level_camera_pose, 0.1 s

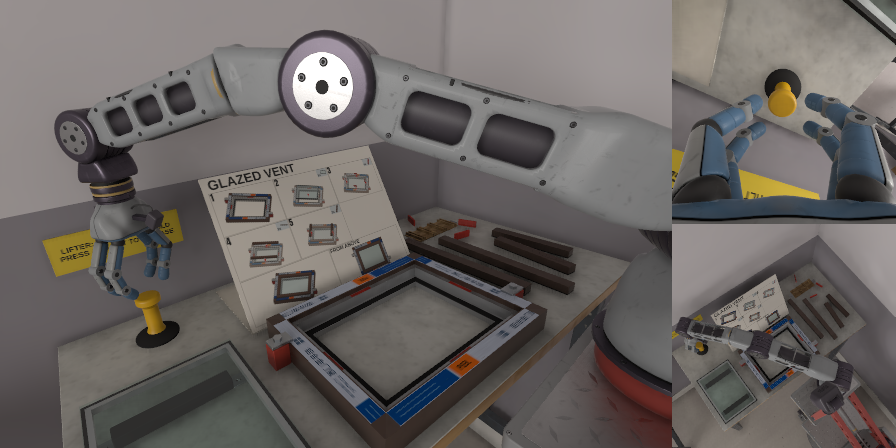R -360 310 559, 0 100 0, -40 0 -92, 46, tips 18 -31 146, 18 31 147, -18 31 147, -18 -31 147. Base. Camera 429, -2 37 93, 100 6 0
R410577390500600500460500408046t500500500i500500500m500500500r500500500 B500500500

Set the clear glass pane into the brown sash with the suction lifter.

R410579390500600500460500408046
